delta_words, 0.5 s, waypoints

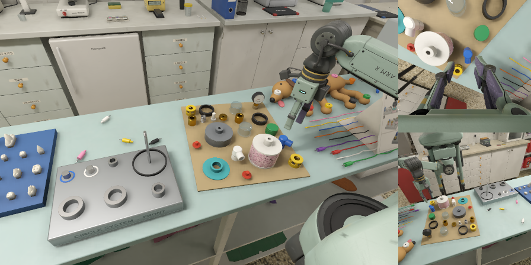R 311 421 509, 0 100 0, 67 1 74, 44. Base. Camera 558, 4 69 72, 100 -5 0

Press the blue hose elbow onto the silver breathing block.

R right 1 down 47 away 3 cw 1
